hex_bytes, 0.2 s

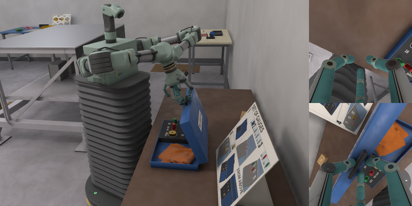R 118 486 1130, 38 92 -8, -91 39 17, 30, tips 0 -22 146, 20 12 147, -20 12 146. L 84 594 1473, -1 100 0, 76 0 -65, 31, tips 0 23 147, 20 -12 146, -20 -12 147. Base. Camera 735, -2 40 92, 100 4 0

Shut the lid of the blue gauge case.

7FA89C7F18447FF802C8F8007F080A8008008008017F08017FB8017FF800800800C88800800800800800800800800800800800800
